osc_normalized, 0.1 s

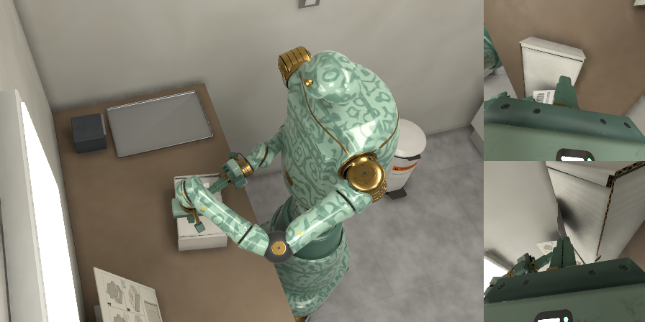R 413 -48 119, 93 18 -31, -33 8 -94, 0. L 517 58 167, -3 -13 -99, 97 -24 0, 0. Base. Camera 762 897 1705, -25 -53 -81, -93 36 5

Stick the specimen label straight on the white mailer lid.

[-0.012, 0.007, -0.034, 0.000, 0.000, 0.000, 0.99, -0.018, -0.130, -0.035, 0.041, -0.012, 0.005, 1.00, 0.000, 0.000, 0.000]
